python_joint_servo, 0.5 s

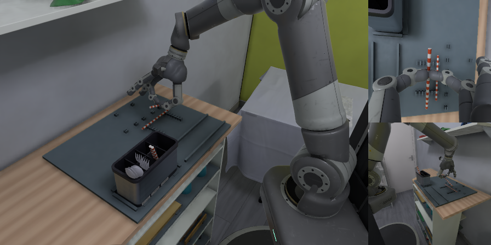R joints 41 20 -15 102 12 72 -56, 466 -358 125, 33 20 -92, 79 -59 15, 0, tips 0 -14 158, 30 106 171, 0 8 160, -30 99 175. Torso joints 566. Base. Camera 404 475 681, -3 -80 -60, -100 2 2
arm.servo_j([0.712, 0.341, -0.253, 1.785, 0.210, 1.257, -0.970])
arm.gripper.move(0.000)
arm.move_thumb(0.000, -0.014, 0.158)
arm.move_index(0.030, 0.106, 0.171)
arm.move_middle(0.000, 0.008, 0.160)
arm.move_ring(-0.030, 0.099, 0.175)
torso.move(0.566)
base.move(0.000, 0.000, 0.000)

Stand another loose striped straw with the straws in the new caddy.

arm.servo_j([0.863, 0.227, -0.203, 1.886, 0.287, 1.644, -1.252])
arm.move_thumb(0.000, -0.010, 0.156)
arm.move_index(0.030, 0.100, 0.175)
arm.move_middle(0.000, 0.001, 0.156)
arm.move_ring(-0.030, 0.096, 0.176)
